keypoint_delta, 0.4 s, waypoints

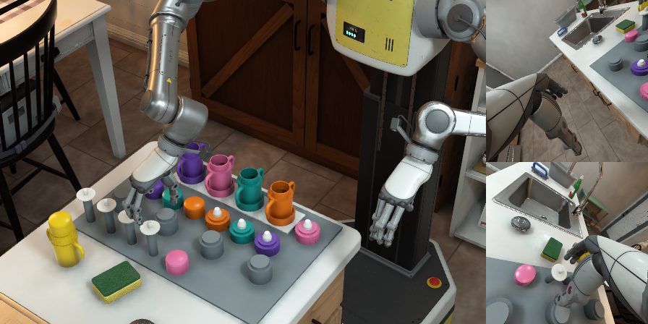R -233 1230 1353, 1 100 0, -86 1 -52, 75, tips 11 5 134, 26 96 136, 7 97 135, -11 43 71. L 280 1184 1252, 0 100 0, 63 0 78, 104, tips 9 10 133, 25 -112 135, 7 -113 135, -11 -113 131. Base. Camera 1366, -2 63 78, 100 3 0

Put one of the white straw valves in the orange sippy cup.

R484504489507500493491498504t500500500i500500500m500500500r499500500 L500500501 B500500500
